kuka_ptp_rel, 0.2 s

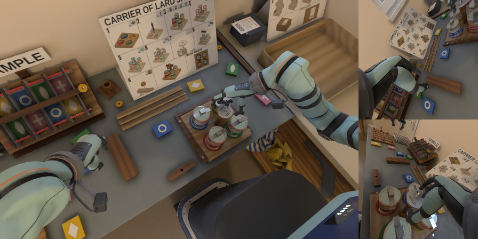R joints 26 25 -18 122 86 -107 48, 394 -75 144, -21 25 -95, 75 66 1, 39, tips 13 4 96, 12 75 97, 5 37 62. L joints 74 100 -80 126 97 -40 22, 423 295 211, 0 0 -100, -82 58 0, 16, tips 13 -19 104, 13 -60 105, 6 -36 62. Torso joints 281. Base. Camera 255 210 656, 33 -25 -91, -51 -86 6

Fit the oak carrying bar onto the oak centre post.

R: PTP_REL {A1 1.12, A2 0.82, A3 0.04, A4 0.43, A5 1.29, A6 -0.56, A7 1.51}
R: GRIP(38.6)
L: GRIP(16.4)
